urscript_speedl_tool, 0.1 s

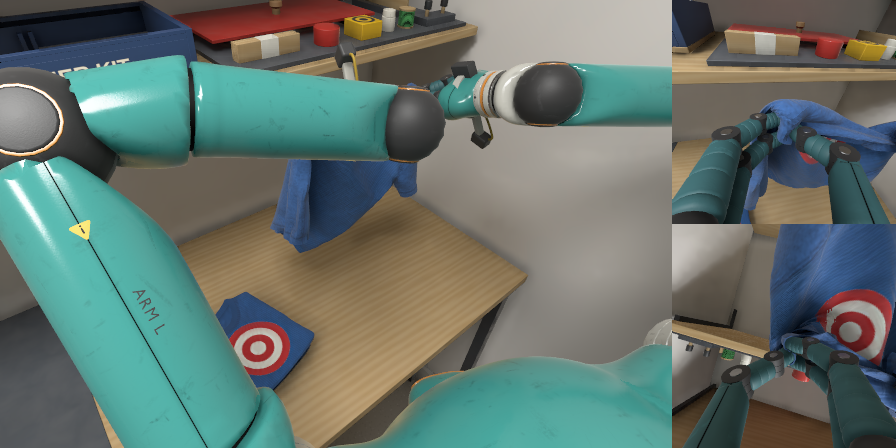R 143 265 650, -47 35 81, -76 32 -57, 0, tips 0 4 141, 12 8 144, -12 12 146. L -11 259 567, -37 34 87, 91 -5 41, 0, tips 0 10 145, 12 -7 145, -12 -2 147. Base. Camera 738, 2 65 76, 100 -3 0

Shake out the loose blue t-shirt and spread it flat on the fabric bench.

speedl(in_tool([0.000, 0.000, 0.000, 0.00, 0.00, 0.00]), a=5) # right
rq_move(255) # right
set_thumb([0.000, 0.000, 0.000]) # right
set_index([0.000, 0.000, 0.000]) # right
set_middle([0.000, 0.000, 0.000]) # right
speedl(in_tool([0.000, 0.000, 0.000, 0.00, 0.00, 0.00]), a=5) # left
rq_move(255) # left
set_thumb([0.000, 0.000, 0.000]) # left
set_index([0.000, 0.000, 0.000]) # left
set_middle([0.000, 0.000, 0.000]) # left
set_base([0.000, 0.000, 0.00])
